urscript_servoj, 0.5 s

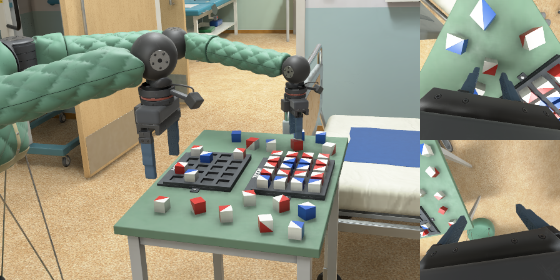R joints 101 52 -89 90 -84 100 -142, 847 -373 269, 0 0 -100, 0 -100 0, 110. L joints 89 42 -94 66 91 -85 53, 977 404 59, -1 -1 -100, 48 -88 0, 46. Torso joints 539. Camera 1277 -1334 695, -30 89 -35, 95 30 -5
servoj([1.7586, 0.9101, -1.5450, 1.5645, -1.4624, 1.7383, -2.4758]) # right
rq_move(0) # right
servoj([1.5495, 0.7312, -1.6353, 1.1543, 1.5913, -1.4844, 0.9239]) # left
rq_move(149) # left
set_torso([0.539])

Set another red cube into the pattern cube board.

servoj([1.5472, 0.7265, -1.6345, 1.1406, 1.5856, -1.4800, 0.9236]) # left
